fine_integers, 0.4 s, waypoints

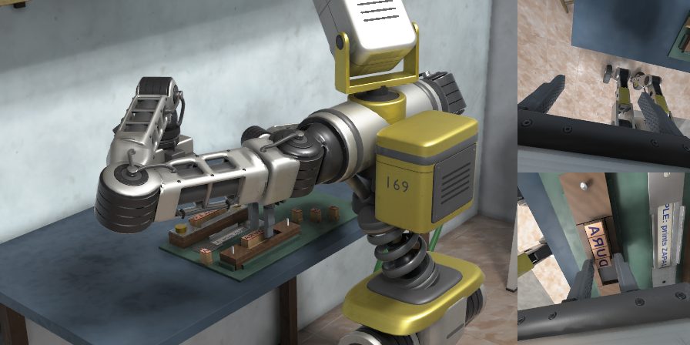R 394 -68 60, 0 -1 -100, 100 0 0, 32. L 287 295 272, 0 0 -100, 0 -100 0, 110. Base. Camera -811 1214 895, 64 -68 -37, -74 -68 -3
39425,-6811,6023,22118,22164,-67,3169,28678,29518,27201,31415,3,1,11000,0,0,0

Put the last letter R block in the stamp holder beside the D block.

39481,-13309,8375,22021,22254,-24,3169,28691,29522,27173,31415,3,2,11000,-62,-5,0
